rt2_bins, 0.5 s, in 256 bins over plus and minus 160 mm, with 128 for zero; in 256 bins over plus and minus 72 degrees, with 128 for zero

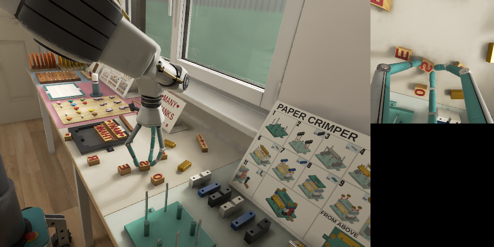R 461 -292 26, -1 0 -100, 98 -21 -1, 27, tips 0 -38 200, 9 6 200, -9 6 200. Base. Camera 140 -860 495, 56 70 -44, 80 -59 9

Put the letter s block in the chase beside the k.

0 128 128 128 128 128 128 243 128 136 126 124 124 126 132 123 127 128 128 128
